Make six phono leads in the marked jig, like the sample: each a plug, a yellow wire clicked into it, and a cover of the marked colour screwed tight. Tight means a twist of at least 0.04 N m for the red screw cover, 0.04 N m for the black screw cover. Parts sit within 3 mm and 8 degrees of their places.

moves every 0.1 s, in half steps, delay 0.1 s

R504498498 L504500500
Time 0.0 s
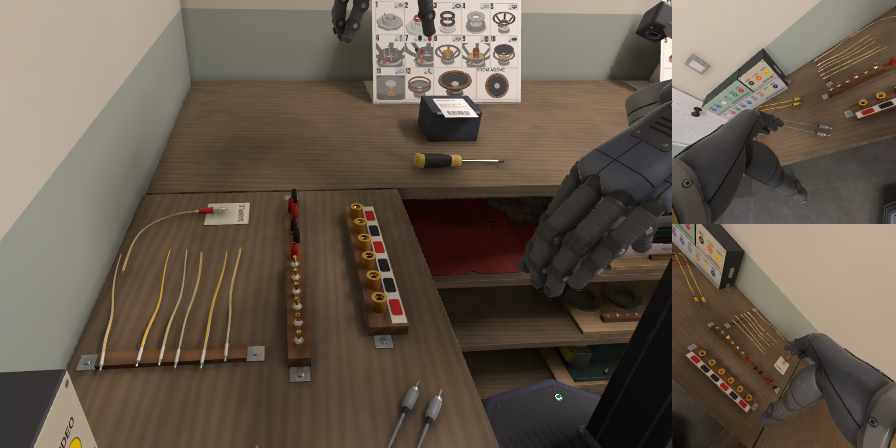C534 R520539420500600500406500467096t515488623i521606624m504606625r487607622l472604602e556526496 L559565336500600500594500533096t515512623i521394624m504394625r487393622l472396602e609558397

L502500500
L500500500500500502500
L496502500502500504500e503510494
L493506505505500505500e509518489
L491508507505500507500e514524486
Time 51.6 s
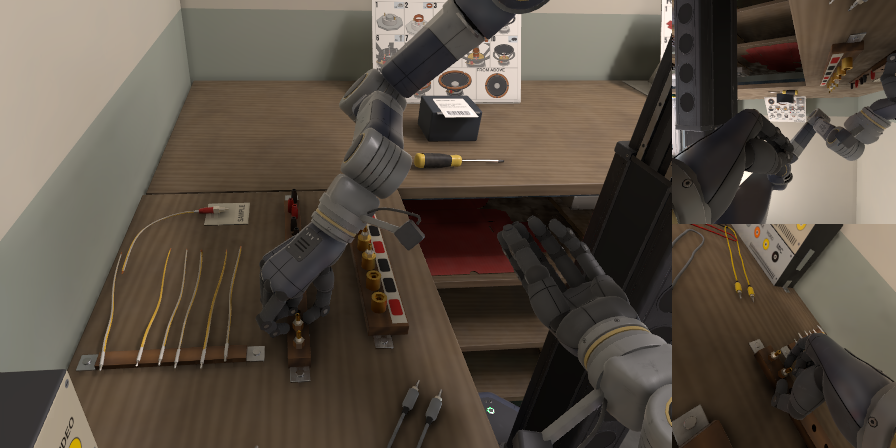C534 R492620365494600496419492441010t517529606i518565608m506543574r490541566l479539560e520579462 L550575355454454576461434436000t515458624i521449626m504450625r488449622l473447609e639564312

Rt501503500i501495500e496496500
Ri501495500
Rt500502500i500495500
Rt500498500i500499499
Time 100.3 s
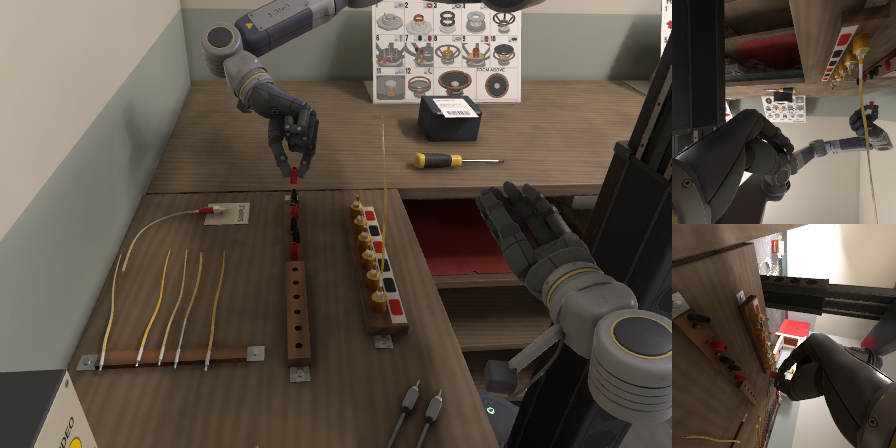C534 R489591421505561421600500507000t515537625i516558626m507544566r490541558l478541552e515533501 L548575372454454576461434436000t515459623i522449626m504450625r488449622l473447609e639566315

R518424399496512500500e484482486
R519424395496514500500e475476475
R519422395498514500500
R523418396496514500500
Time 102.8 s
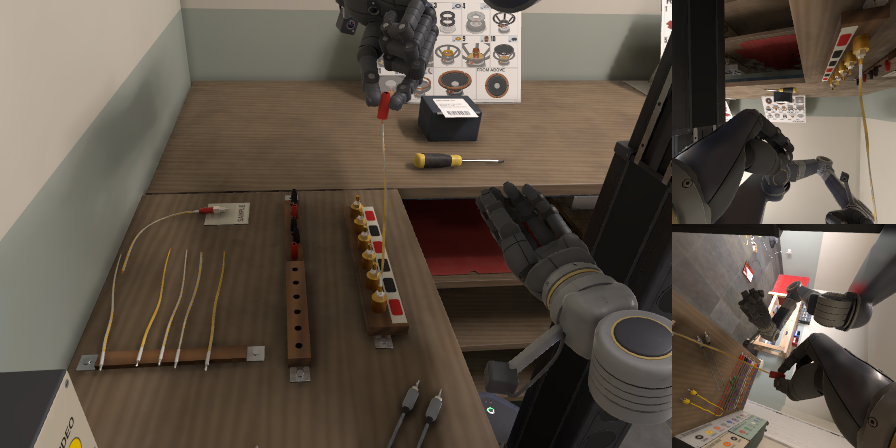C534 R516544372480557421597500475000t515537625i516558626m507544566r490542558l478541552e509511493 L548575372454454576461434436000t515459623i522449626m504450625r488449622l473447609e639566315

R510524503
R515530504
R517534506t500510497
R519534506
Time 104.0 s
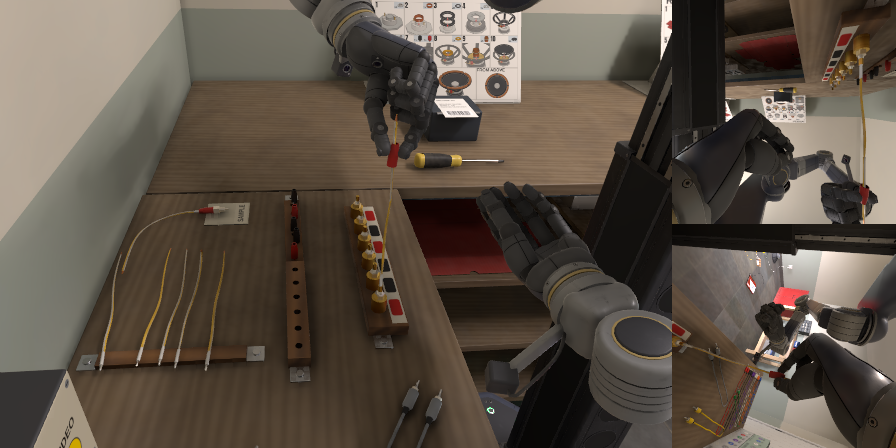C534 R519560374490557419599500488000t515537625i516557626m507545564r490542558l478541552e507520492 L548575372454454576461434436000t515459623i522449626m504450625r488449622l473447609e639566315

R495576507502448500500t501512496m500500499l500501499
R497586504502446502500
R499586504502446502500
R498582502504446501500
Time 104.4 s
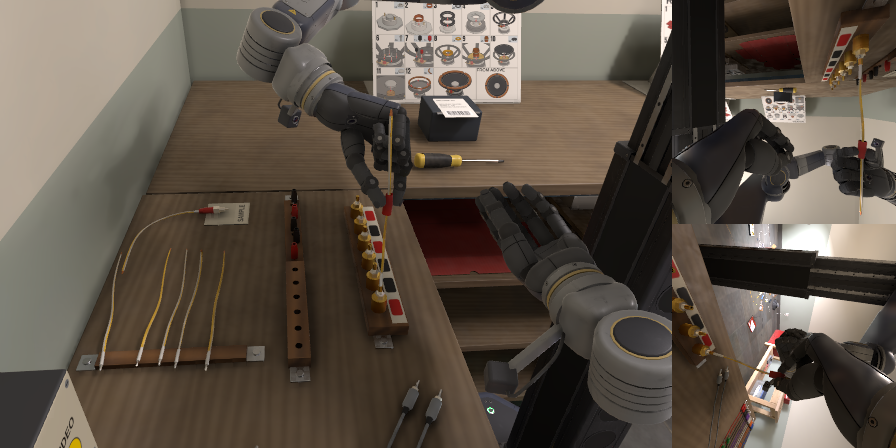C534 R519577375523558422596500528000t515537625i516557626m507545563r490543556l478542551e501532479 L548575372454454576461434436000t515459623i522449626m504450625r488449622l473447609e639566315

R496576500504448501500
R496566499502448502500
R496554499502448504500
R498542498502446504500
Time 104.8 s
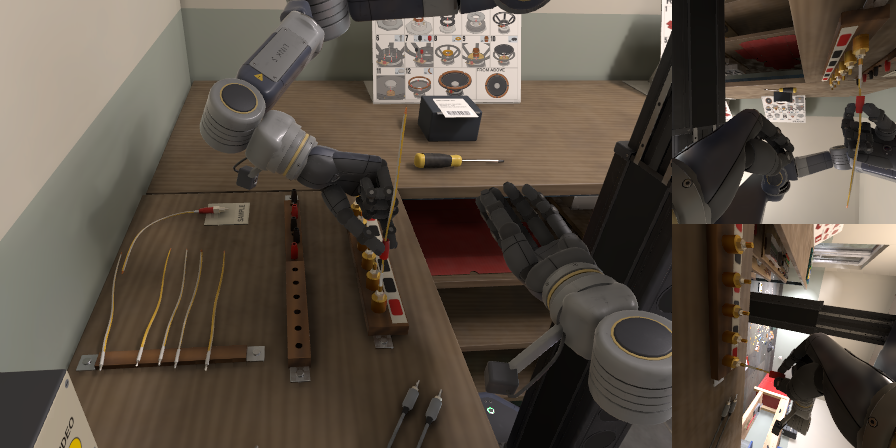C534 R519593375552559438577500564000t515537625i516557626m507545563r490543556l478542551e496539459 L548575372454454576461434436000t515459623i522449626m504450625r488449622l473447609e639566315

R498532496502446504500
R497528494500448504500
R497524494500452504500e514494403
R501522496502456502500e518476403
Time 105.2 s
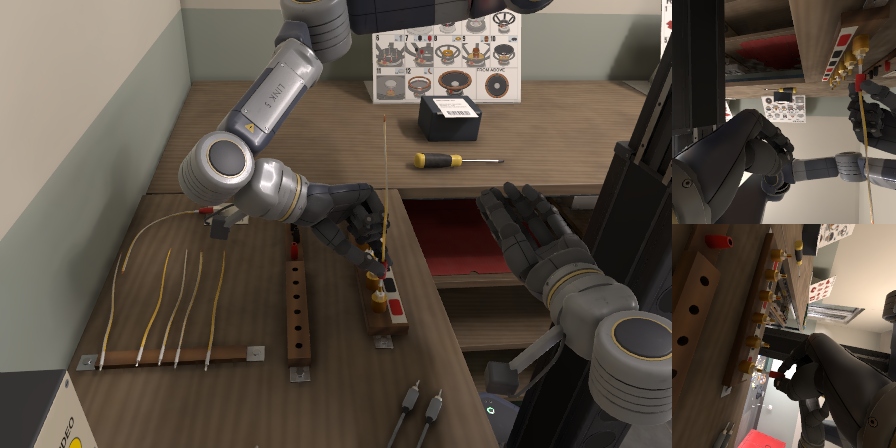C534 R519601375571561464545500589000t515537625i516557626m507545563r490543556l478542551e497540437 L548575372454454576461434436000t515459623i522449626m504450625r488449622l473447609e639566315

R500518496500468502500e518466419
R500514498498486502500e511482458
R500514502
R500514504
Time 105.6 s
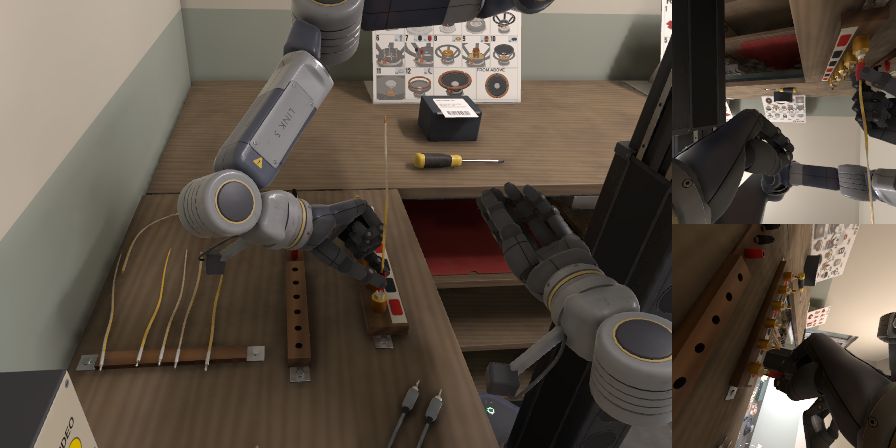C534 R519605375576561478528500596000t515537625i516557626m507545563r490543556l478542551e500536421 L549575372454453576461434436000t515459623i522449626m504450625r488449622l473447609e639566315

R500512504
R502508502
R504506503500522500500
R507506511500564500500
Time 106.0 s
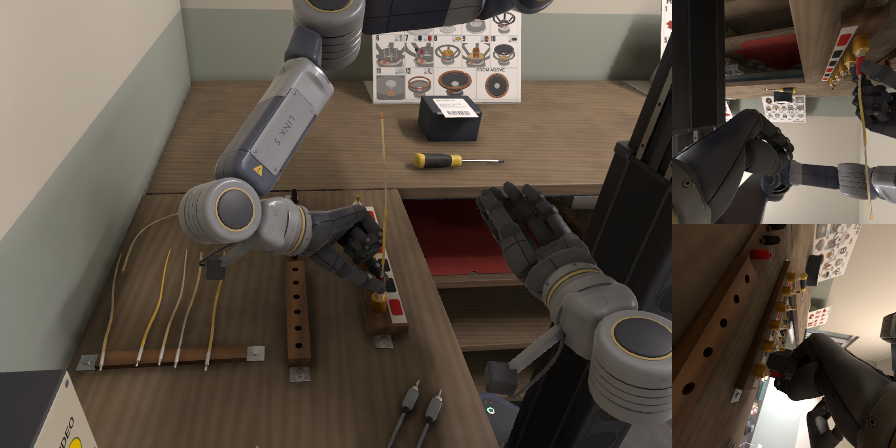C534 R519607375575561476530500596000t514537625i516558626m507545563r490543556l478542551e501537420 L548575372454453576461434436000t515459623i522449626m504450625r488449622l473447609e639566315

R508504517500594500500t503511497
R512502515500604500500e485498681
R515502510500604500500e508498676
R517502508500604500500e529500666
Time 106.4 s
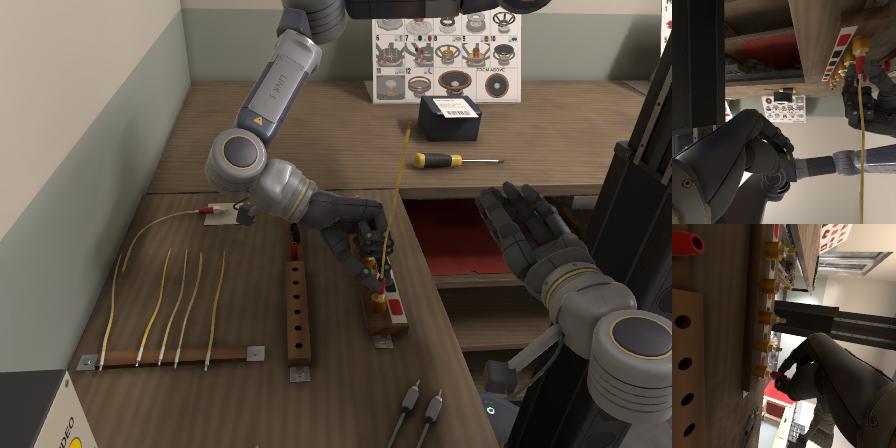C534 R519607376544561434583500556000t513536625i516557626m507545563r490543556l478542551e495537450 L548575372454454576461434436000t515459623i522449626m504450625r488449622l473447609e639566315

R517502504500602500500e545506648
R516502500500596500500e554514622
R514502498500590500500t505512497e550514591
R512502497500584498500
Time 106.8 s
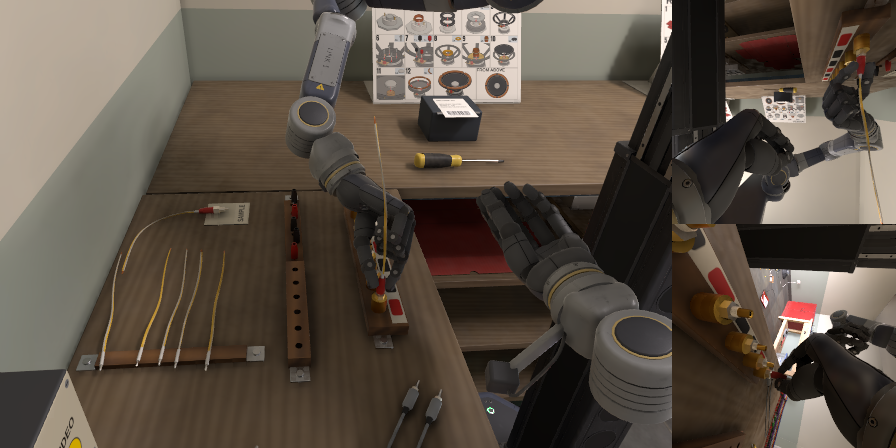C534 R520607376488562422599501485000t513536625i516557626m507545563r490543556l478542551e503538482 L549575372454454576461434436000t515459623i522449626m504450625r488449622l473447609e639566315

R511502495500578498500
R511500491498574500500
R507500491498574500500e500542482
R507502493500576498500e522596483
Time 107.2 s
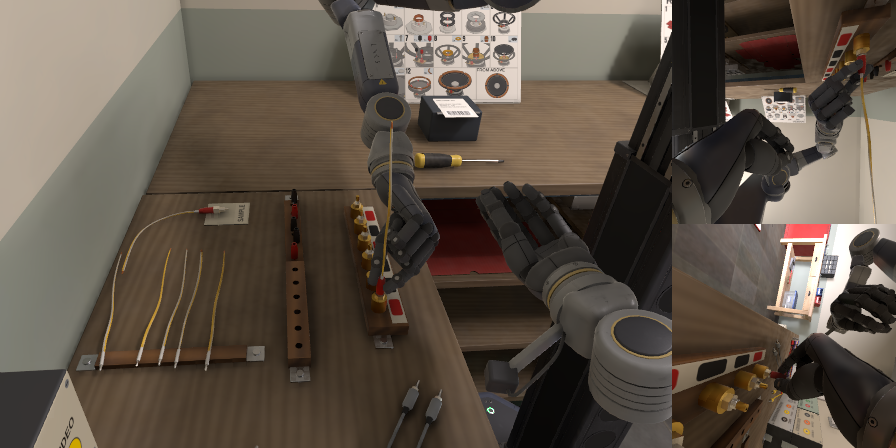C534 R521607375447561440575500434000t514536625i516557626m507545563r490543556l478542551e506538488 L548575372454454576461434436000t515459623i522449626m504450625r488449622l473447609e639566315

R506504499502556500500e529592486
R504504501502526500500
Rt505513496i501490497
hold
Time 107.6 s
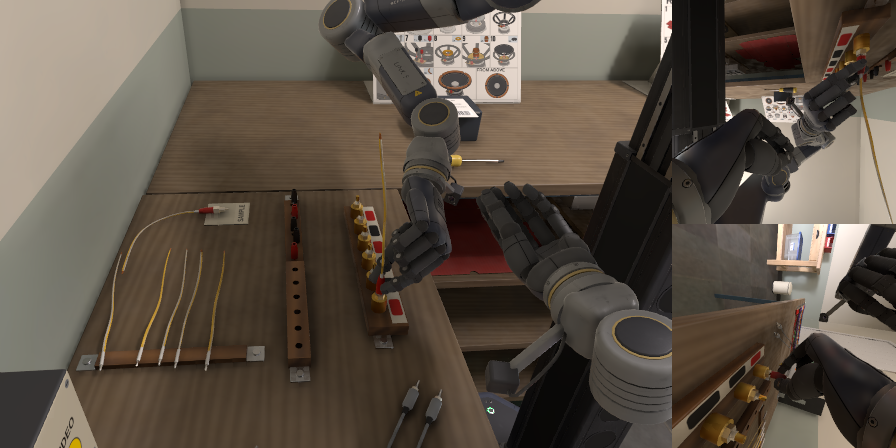C534 R521607375432561460550500413000t514536625i516557626m507545563r490543556l478542551e510553485 L549575372454454576461434436000t515459623i522449626m504450625r488449622l473447609e639566315

hold
R500500502t504510497i501492498
R498500502500496500500t502504499i501497499
R494500503500468500500t500499500i500500499e481442512
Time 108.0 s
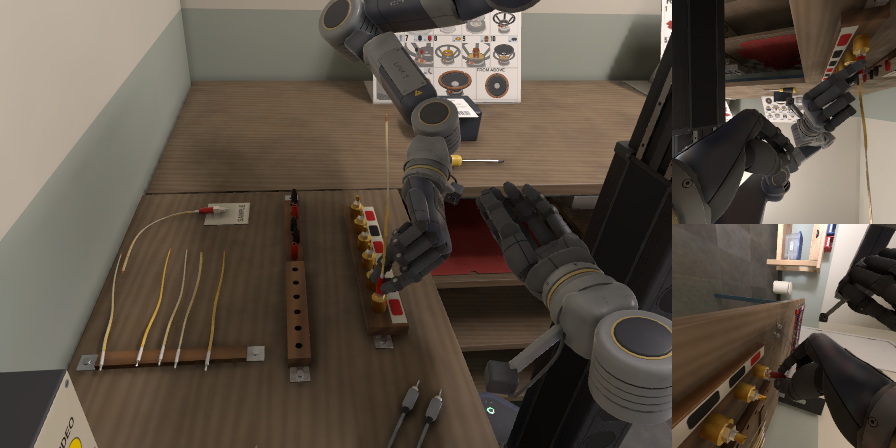C534 R521607375432561460550500414000t514536625i516558626m507545563r490543556l478542551e510553485 L548575372454454576461434436000t515459623i522449626m504450625r488449622l473447609e639566315

R493500505500440500500t500498500i500502500
R491498507500426500500t500497500i499503500
R491500509500424498500t500496500i499504500
R491500509500424500500t501494499i500505499m500500503r500500503l500500502e493484493
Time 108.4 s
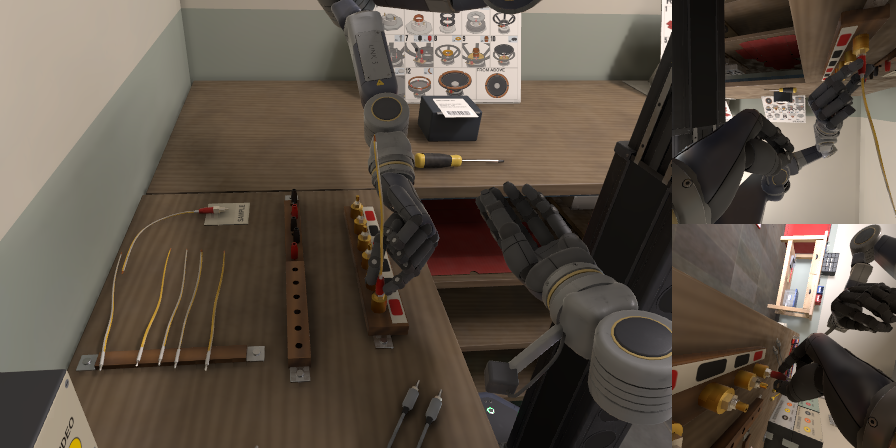C534 R520607375455561435583500444004t513533625i515560626m507545563r490543556l478542551e507539488 L548575372454454576461434436000t515459623i522449626m504450625r488449622l473447609e639566315

R491498507500420500500t501497499i500503499m500499507r500498506l501498505
R490498503502414500500i500501500m500499504r500499503l501497504
R488498500502410500500t501501500m500498505r500497504l501498504
R487498496500404500500m500499504r500499505l500500503
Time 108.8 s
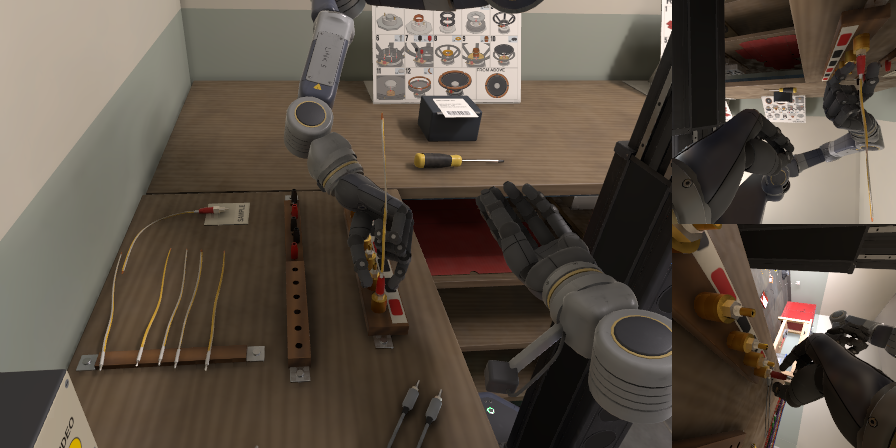C534 R520607376502562421600500503009t514529624i515564625m507544568r490542561l478540555e502536481 L548575372454454576461434436000t515459623i522449626m504450625r488449622l473447609e639566315

R489498493500398500500m500499504
R493498491500398500500r500500502l500500502
R495498489500398500500m500501502r500500501e498492309
R496500486500396502500e524494307
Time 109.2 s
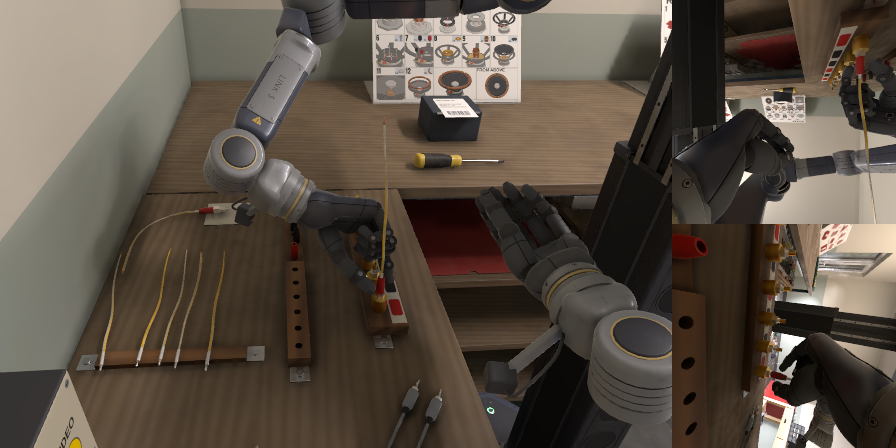C534 R519607376556561444571500571008t515530625i515563626m507542573r490540566l478540559e495537450 L548575372454454576461434436000t515459623i522449626m504450625r488449622l473447609e639566315

R498496484500414502500e541500344
R503498492502454500500e532502415
Re511504474
hold
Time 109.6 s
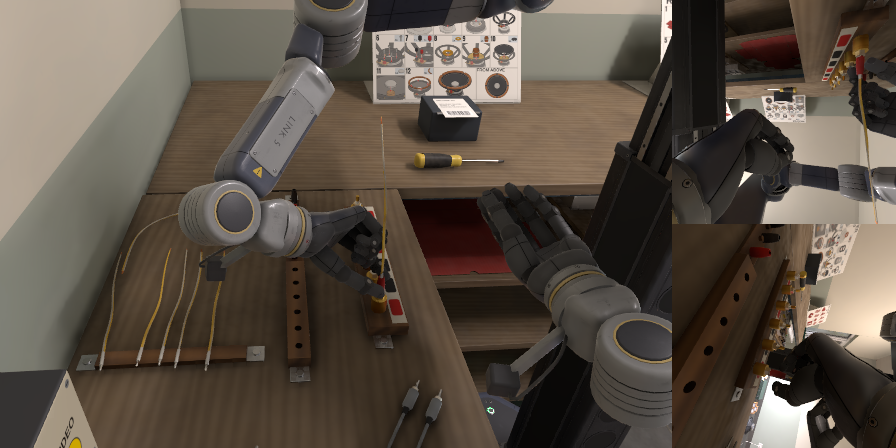C534 R519607374576561478528499596008t515530625i515563626m507544574r490540566l478539559e501536419 L549575372454453576461434436000t515459623i522449626m504450625r488449622l473447609e639566315

R500498504
hold
hold
R504500500t500505500i500494500
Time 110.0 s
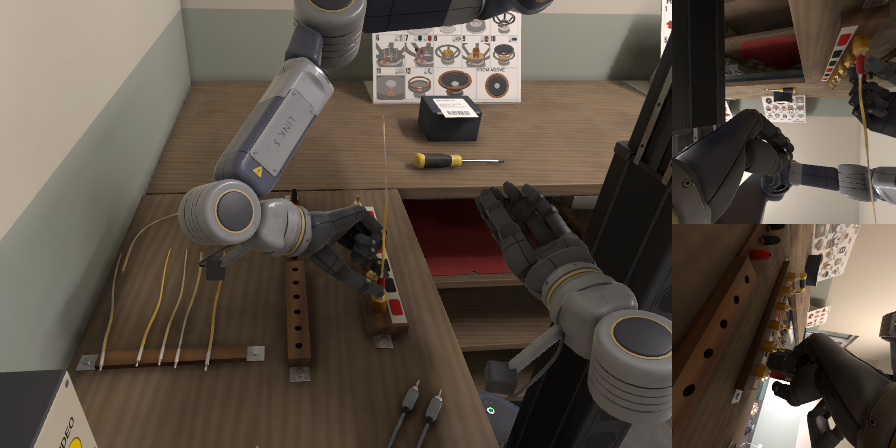C534 R519607375576562478528500596008t515530625i515563626m507544574r490540566l478539559e501536419 L548575372454454576461434436000t515459623i522449626m504450625r488449622l473447609e639566315

R502502502498498500500
Rt500505500i501494500
R502502504500508502500t500505500i501494500
R505502507500544502500t501503499i501496499
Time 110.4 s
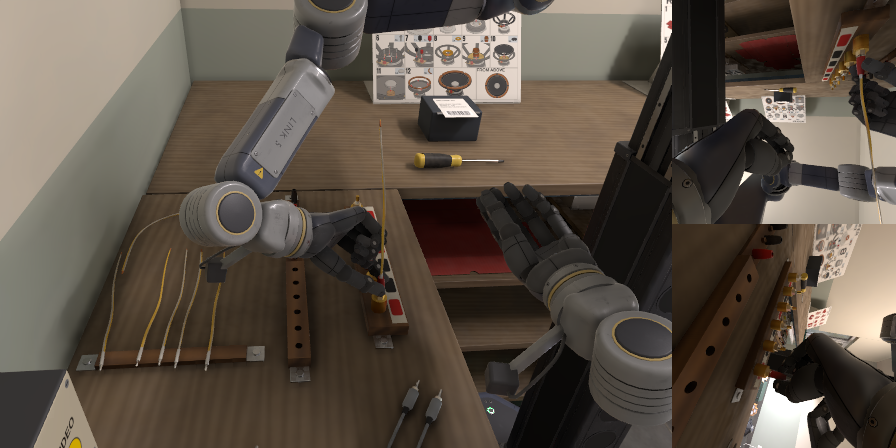C534 R519607375576562478528500596002t515534625i516558626m507544574r490540566l478539559e501537419 L548575372454454576461434436000t515459623i522449626m504450625r488449622l473447609e639566315

R508502513498582500500t501507498i501492497m500500498r500500498l501500499
R508502517498600498500t502508497i502490496m500500497r500500497l501500497e471494673
R510500515500604498500t502510497i502489496m500500497r500500497
R513500510500604500500m500500497r500500497l501500498
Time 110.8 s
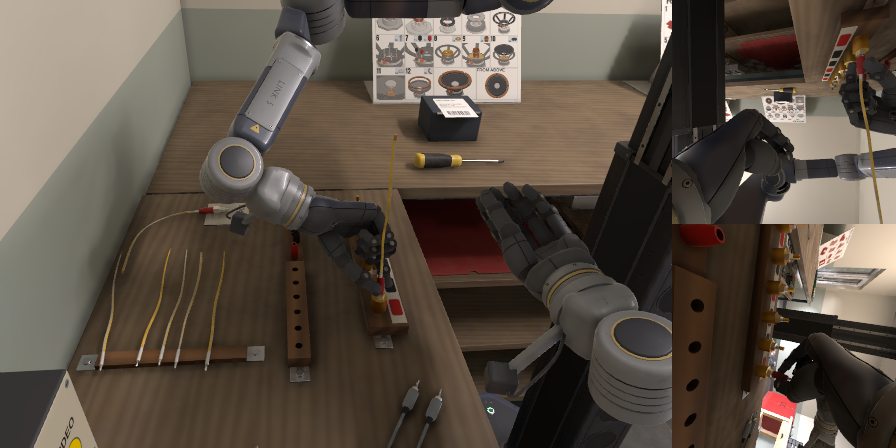C534 R519608375549562439578501563000t514535624i516557626m507544572r490540564l479540557e495535445 L548575372454454576461434436000t515459623i522449626m504450625r488449622l473447609e639566315

R515500506500602500500i501490497m500500497r500500497l501501498
R515500504500598500500m500500497l500501498
R514500502498592500500t503510497m500500497r500500497l500500498
R512500499498586500500m500500497l500500498
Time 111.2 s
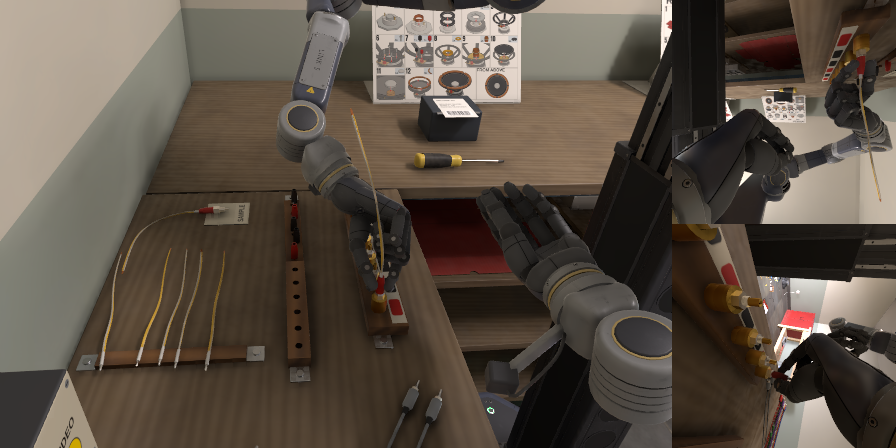C534 R520608375494562422600501493000t514535624i516557626m507544568r490540561l479540554e501536478 L549575372454454576461434436000t515459623i522449626m504450625r488449622l473447609e639566315

R512500497500580498500m500500497r500501497l500501498
R512500497500578498500
R509498495498576500500m500500497r500501498l500501498
R509498493498574502500e523584493
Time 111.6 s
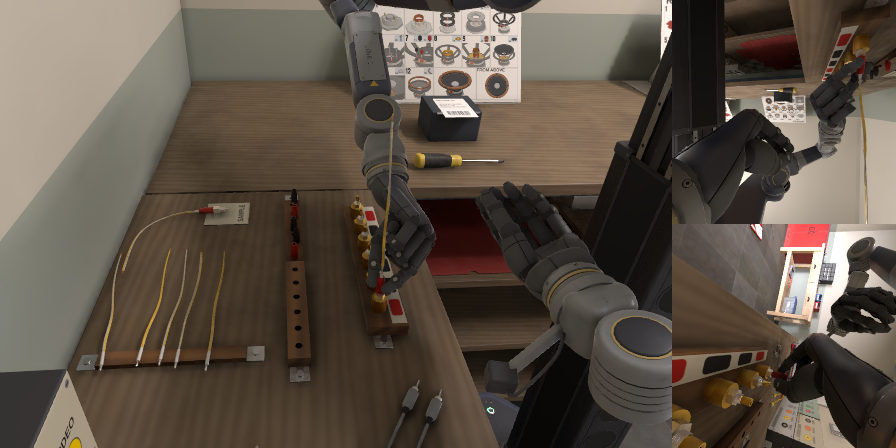C534 R520608375451561439578500437000t515536624i516557626m507544565r490541558l478541552e507538488 L548575372454454576461434436000t515459623i522449626m504450625r488449622l473447609e639566315

R507500495500564500500e546614496
R506500501502536500500m500501499r500502499e536576499
Rt502507498i501493498m500501500
Rt502506498i501494498m500500502r500501501l500500501
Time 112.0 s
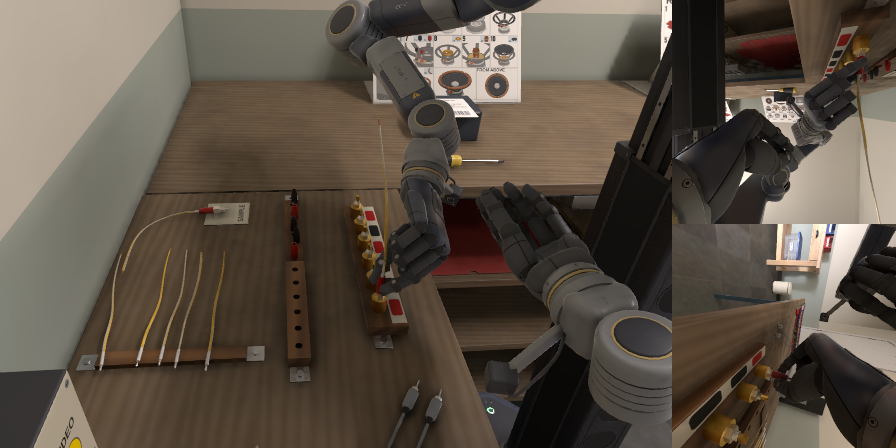C534 R521608375432562461550500413000t515535624i516557626m507545563r490542556l478542551e513556487 L548575372454454576461434436000t515459623i522449626m504450625r488449622l473447609e639566315

Rt502506499l501499502
Rt502505499i501494498m499499503r500499503l501499503
R502500502m499500503
Rt501504499i501495499m500500502
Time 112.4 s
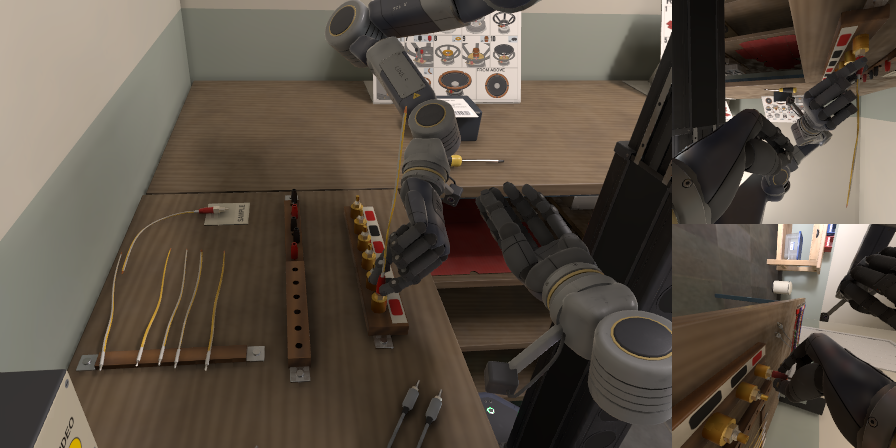C534 R521608375432561460550500413000t515535625i516557626m506544566r490542559l479541553e513556487 L548575372454454576461434436000t515459623i522449626m504450625r488449622l473447609e639566315

Rt500501500i500498500m501500499r500500499l500500499
R500498502500494500500t500499500i500501500
R499496504500466500500t500498500i499502500m500500498
R495496507500438500500t501497499i500503499r500501499
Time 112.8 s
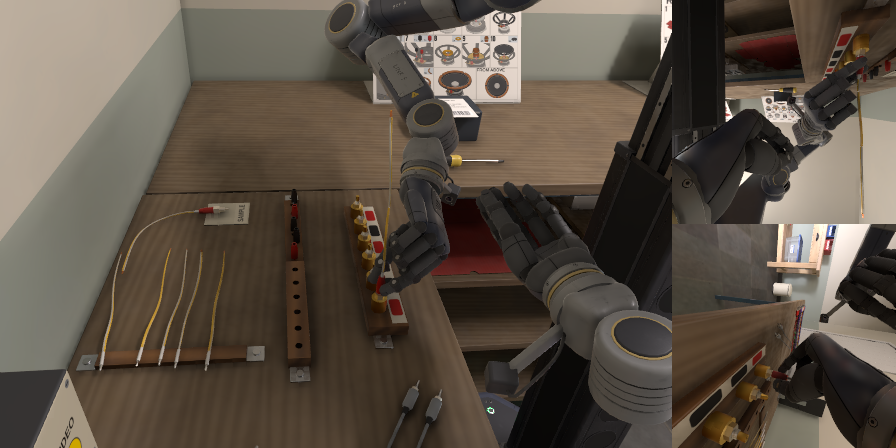C534 R521607375434561457554500416002t515534625i516559626m507544565r490542558l479541553e513555487 L548575372454454576461434436000t515459623i522449626m504450625r488449622l473447609e639566315

R493498509500424500500t500496500i499504500
R493500507500418500500t500497500i499505500m500500502r500500502l500500502
R491498505500416500500i500503500r499500504
R490498503500414500500m500499507r500498506l500499505
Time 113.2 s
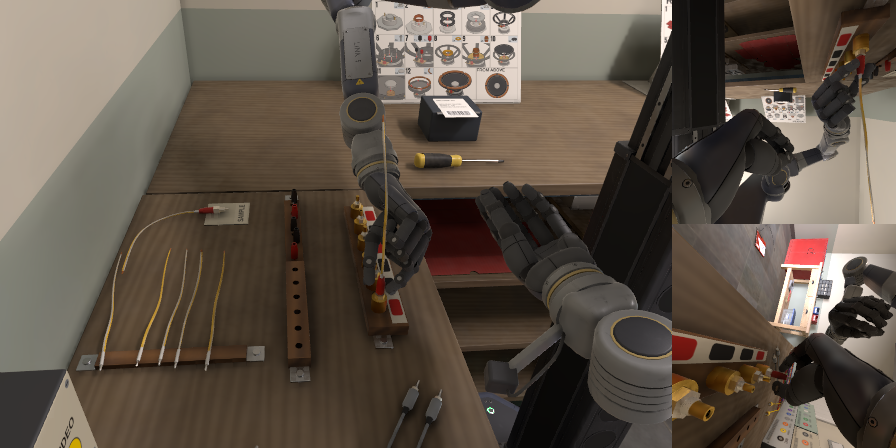C534 R520607375468561428591500459008t515530625i515563626m507544566r490542559l478540554e506535487 L548575372454454576461434436000t515459623i522449626m504450625r488449622l473447609e639566315

R490498501500410500500
R488500500500404500500m499501504r500498503l501499504
R487500496500400500500m499500502r500500502l500500502
R489500491500398500500m500500502l500500501
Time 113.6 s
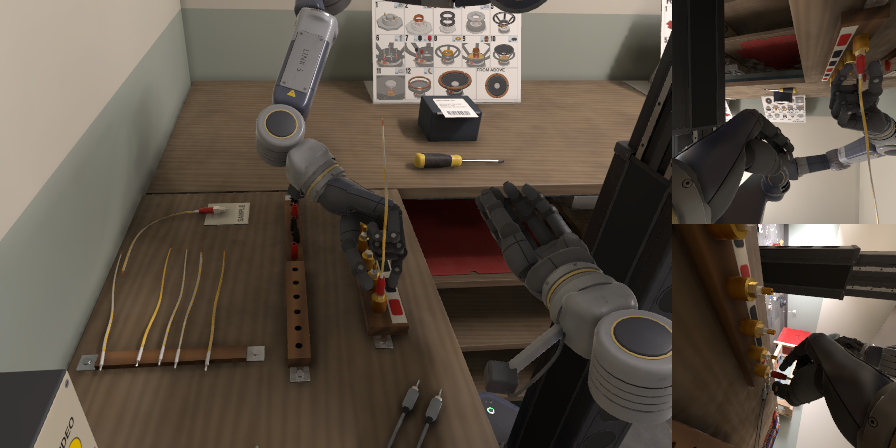C534 R519607376522561424596500528009t515530625i516564626m506544572r490540565l479539559e497531470 L548575372454454576461434436000t515459623i522449626m504450625r488449622l473447609e639566315

R493500489502396502500m500500502r500500501
R497500488502396502500
R498500486500398500500
R501500490500428500500
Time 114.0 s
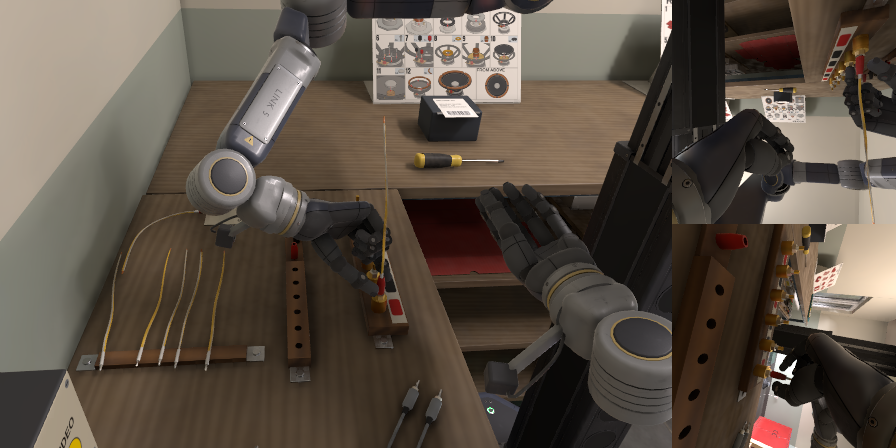C534 R519607375569562461549500587009t515530625i516564626m506544574r490540566l478539559e496534434 L548575372454454576461434436000t515459623i522449626m504450625r488449622l473447609e639566315

R504500498500470502500
R502502504
R502502504500500500500
hold
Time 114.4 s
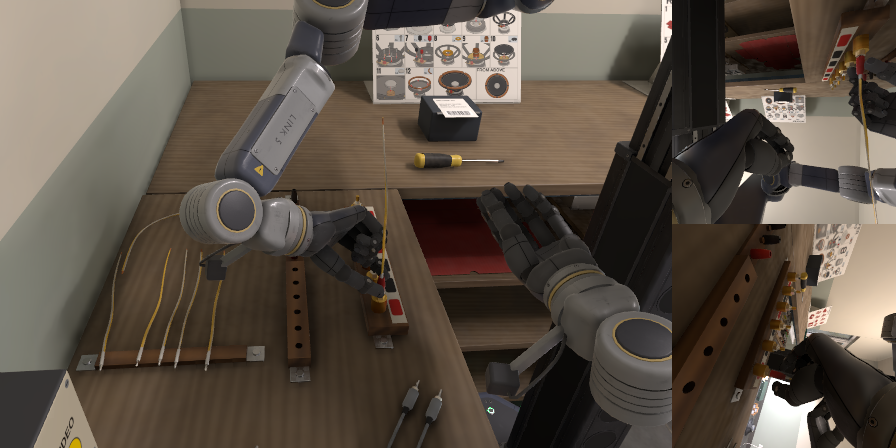C534 R519607375575562478528500596009t515530625i516564626m506544574r490540566l478539559e501535419 L548575372454454576461434436000t515459623i522449626m504450625r488449622l473447609e639566315

Rt500502500i500497500
Rt500505500i500493500
R502500502t500505500
Rt500505500i501493500
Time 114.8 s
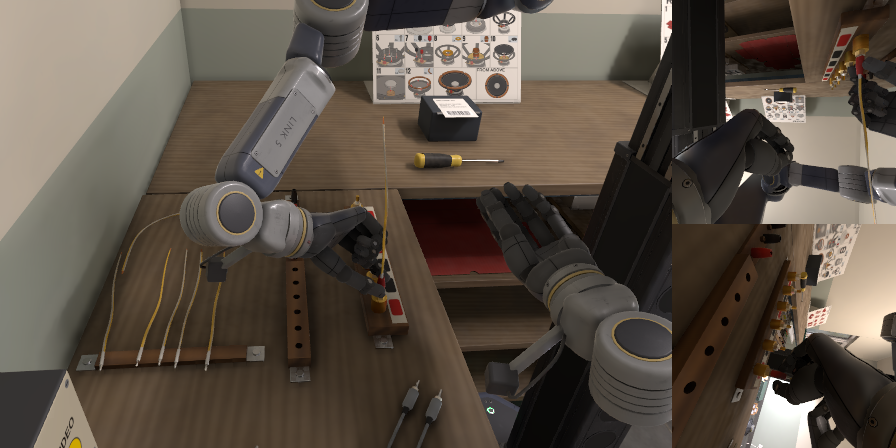C534 R519607374576562478528500596003t515533625i516560626m506544574r490540566l478539559e501536419 L548575372454453576461434436000t515459623i522449626m504450625r488449622l473447609e639566315

R500502504
R503502508500530500500t500504499i501493498e481492545
R507504511500572500500t501509497i501490496m500500497r500500497l501500498e462482616
R508502515498596500500i502490496
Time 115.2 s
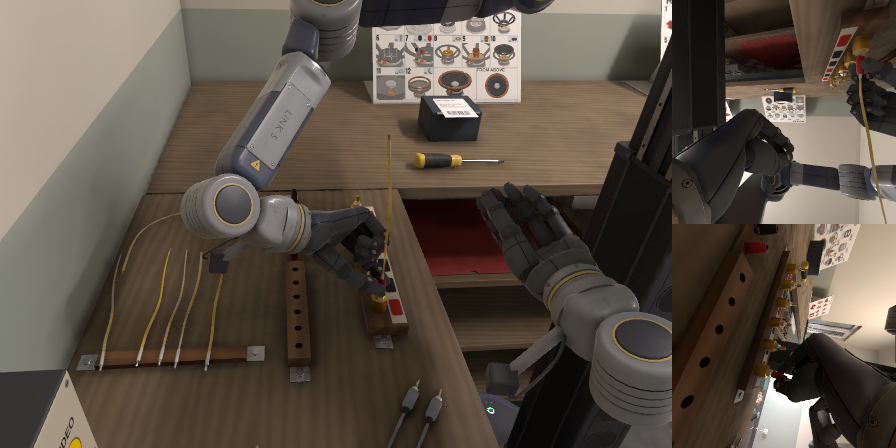C534 R519608375571562466543500590001t514535625i516557626m506544574r490540566l478539559e499535422 L549575372454453576461434436000t515459623i522449626m504450625r488449622l473447609e639566315

R510500515498604500500t503509497m500500497r500500497l501501497
R511500511500604500500m500500497r500500497
R513500506500604500500i501491497m500500497r500500497l500500498e524494660
R515500504500602500500m500500497r500500497l500500498e538498640
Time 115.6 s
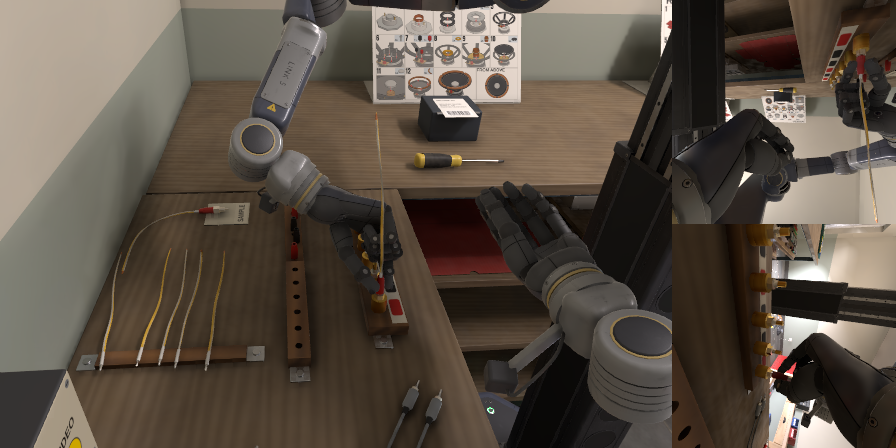C534 R520608375527562426594501535000t514535624i516557626m506544570r490540562l479540556e495532459 L548575372454454576461434436000t515459623i522449626m504450625r488449622l473447609e639566315

R515500504500598500500e547512619
R514500500498592498500m500500497r500501497l500501498e548526591
R512500499498586498500e540532561
R512500497500584500500
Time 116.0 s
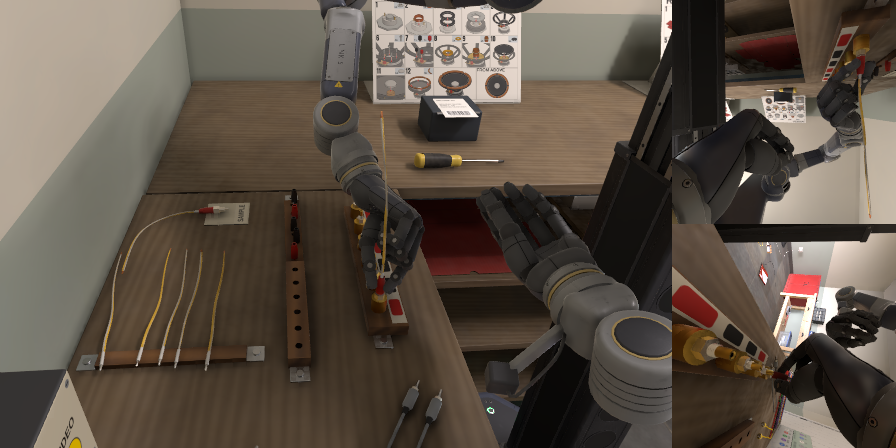C534 R520608375472561426594500465000t514535624i516556626m506544566r491540558l479541553e504534484 L549575372454454576461434436000t515459623i522449626m504450625r488449622l473447609e639566315

R511498495500582500500t504508497m500500497r499501498l500501498
R509498493498580500500e545610504
R508500497500566500500e552618497
R506500501502534500500i501492497m500501499r500502499e531566494
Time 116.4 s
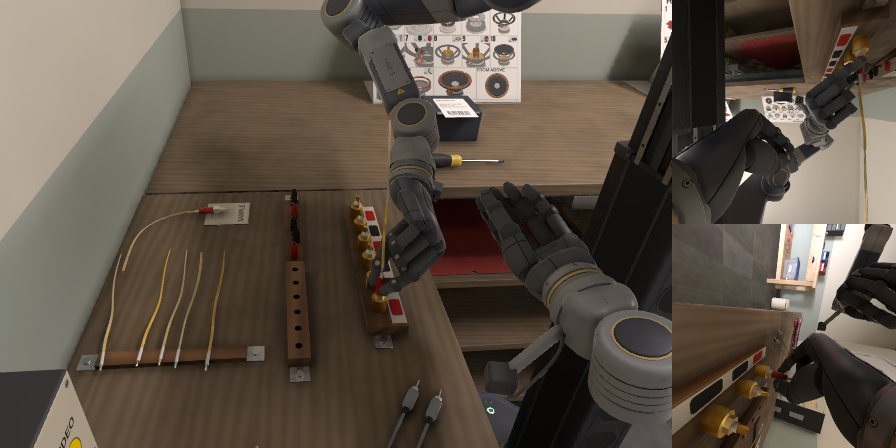C534 R521608375435561454557499418000t515535624i516556626m506544563r490541556l478542551e511549489 L548575372454454576461434436000t515459623i522449626m504450625r488449622l473447609e639566315

hold
hold
hold
Rt502507498
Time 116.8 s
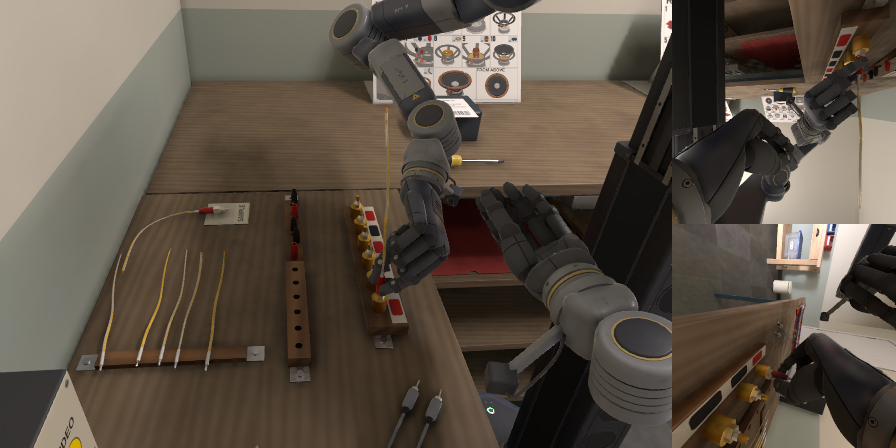C534 R521608375432562461550500413001t515535624i516557626m506545563r490543556l478542551e515558488 L548575372454454576461434436000t515459623i522449626m504450625r488449622l473447609e639566315

R502498502500494500500t501503499i501496499
R500498504500464502500t500499500i500501500
R497498508500434502500t500498500i500502500
R493498511500420500500t500497500i499503500
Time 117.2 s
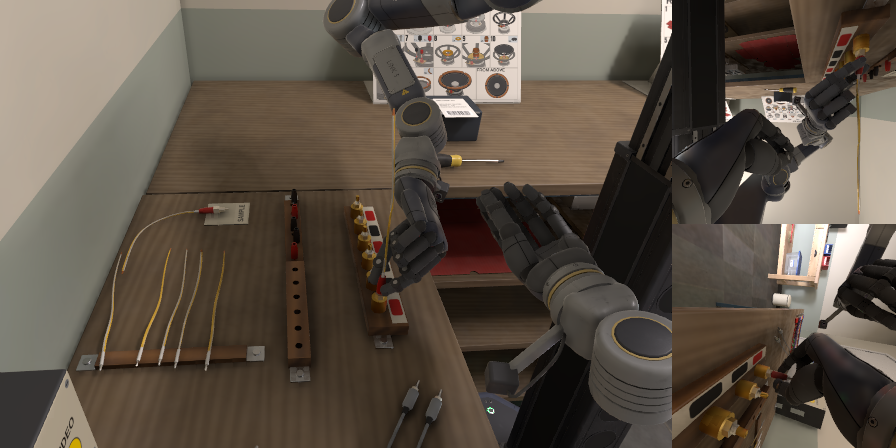C534 R521608375439561449565500424003t515534624i516558626m506545563r490543556l478542551e512552489 L549575372454454576461434436000t515459623i522449626m504450625r488449622l473447609e639566315

R491498507500416498500t500497500i499503500
R489498505500412500500t500499500
R488496503500410500500i499504500m500500502r500499502l500499501
R488498501500408500500m500498504r500498504l501498503
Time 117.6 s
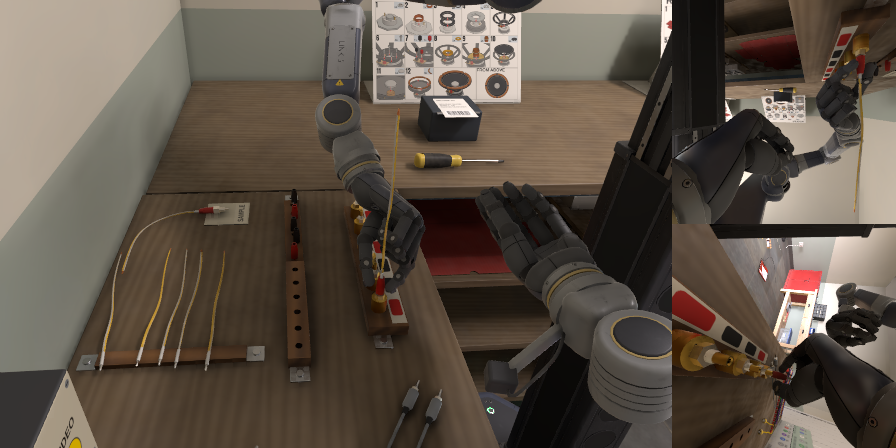C534 R520607376482561423597500478007t515531624i515561626m506545563r490543556l478542551e503532484 L548575372454454576461434436000t515459623i522449626m504450625r488449622l473447609e639566315

R488500500500402500500t500499501i500502500m500499507r500497505l501497504
R487500496502398500500m500500504r500499506l501499505
R489500491502398502500m500498504r500500503
R493500489500398502500m500499504r500500502l500500502
